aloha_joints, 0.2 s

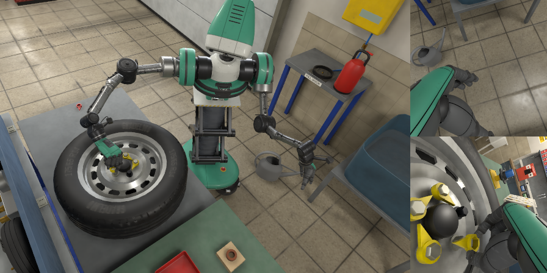R joints -56 108 54 60 147 -59 -101, 577 -523 218, 41 -8 -91, 44 89 12, 13, tips 15 26 124, 16 62 126, 7 45 62, -10 43 55, -23 42 50. L joints 52 -1 15 78 -31 -108 115, 618 372 132, 55 -10 -83, 55 -70 45, 96, tips 15 12 123, 21 -106 124, 4 -106 125, -13 -107 122, -28 -104 102. Torso joints 241. Base. Camera 1251 -294 1185, -66 14 -74, 8 99 11
[0.912, -0.010, 0.265, 1.355, -0.537, -1.877, 2.016, 1.00, 0.015, 0.012, 0.123, 0.021, -0.106, 0.124, 0.004, -0.106, 0.125, -0.013, -0.107, 0.122, -0.028, -0.104, 0.102, -0.986, 1.877, 0.947, 1.050, 2.568, -1.034, -1.757, 0.13, 0.015, 0.026, 0.124, 0.016, 0.062, 0.126, 0.007, 0.045, 0.062, -0.010, 0.043, 0.055, -0.023, 0.042, 0.050, 0.241, 0.000, 0.000, 0.000]

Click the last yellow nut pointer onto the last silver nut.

[0.912, -0.010, 0.266, 1.355, -0.537, -1.877, 2.015, 1.00, 0.015, 0.012, 0.123, 0.021, -0.106, 0.124, 0.004, -0.106, 0.125, -0.013, -0.107, 0.122, -0.028, -0.104, 0.102, -1.019, 1.955, 0.953, 0.946, 2.578, -1.160, -1.878, 0.00, 0.016, 0.042, 0.120, 0.018, 0.046, 0.121, 0.007, 0.045, 0.063, -0.011, 0.043, 0.056, -0.022, 0.042, 0.050, 0.241, 0.000, 0.000, 0.000]
